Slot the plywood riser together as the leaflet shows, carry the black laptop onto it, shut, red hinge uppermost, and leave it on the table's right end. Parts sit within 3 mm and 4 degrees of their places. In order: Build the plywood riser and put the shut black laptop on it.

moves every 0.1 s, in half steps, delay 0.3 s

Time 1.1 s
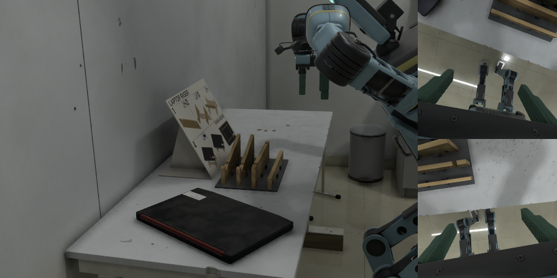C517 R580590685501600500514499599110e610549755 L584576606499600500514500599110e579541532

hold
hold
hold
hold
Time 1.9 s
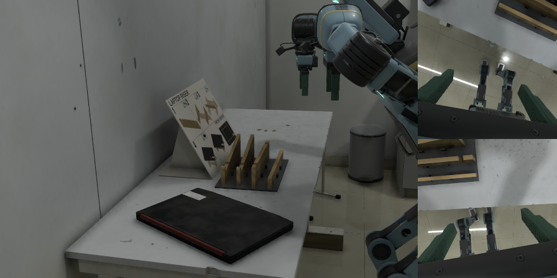C517 R580590684501600500511500599110e608549754 L586576604499600500512500599110e583541530

R478518487500526500500
R472524484500534500493
R470524482500536500500
R470524480500538500494
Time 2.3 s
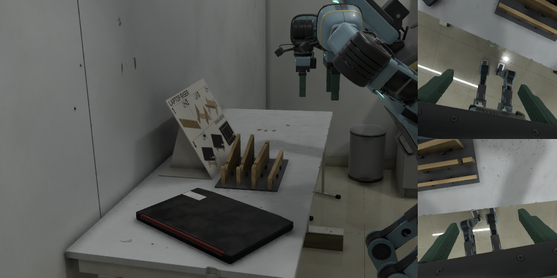C517 R577593682501600500523499597101e606549752 L586576604499600500512500599110e583541530

R470524480500538502500e483496479
R470524480500536502494e483494477
R470522482500536500500
R470524482500538500494
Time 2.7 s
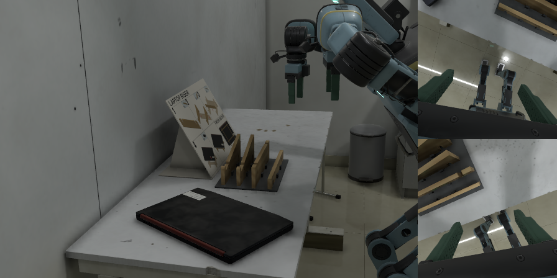C517 R571598678501600500549499587088e602549748 L586576604499600500512500599110e583541530

R470524480500538502500
R470524480500538502494
R470524482500536500500
R470524482500536500493
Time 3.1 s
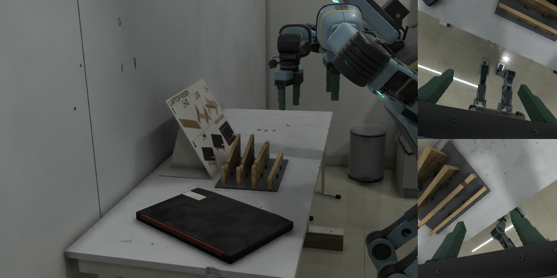C517 R564603673501600501572499570076e598550743 L586577604499600500512500599110e583541530

R470524480500538502500e483500474
R470524480500538502494e485500476
R470524482500538500500e483502474
R470524482500536500494
